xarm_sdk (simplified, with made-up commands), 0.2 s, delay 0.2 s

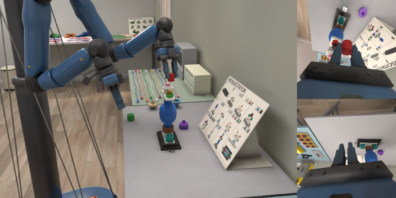R 356 -289 232, 33 -9 -94, -23 96 -17, 12. L 552 -47 280, 13 -30 -95, 93 37 1, 29. Base. Camera 532 -1345 623, -6 94 -33, 100 6 -3
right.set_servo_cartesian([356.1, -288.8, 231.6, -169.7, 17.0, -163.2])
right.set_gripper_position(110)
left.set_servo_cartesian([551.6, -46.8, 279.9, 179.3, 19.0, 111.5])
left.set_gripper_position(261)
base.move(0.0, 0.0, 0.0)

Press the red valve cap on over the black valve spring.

right.set_servo_cartesian([356.2, -288.7, 231.7, -169.7, 17.0, -163.2])
left.set_servo_cartesian([529.1, -88.6, 290.6, 179.8, 20.0, 105.1])
left.set_gripper_position(0)
base.move(0.0, 0.1, 0.0)
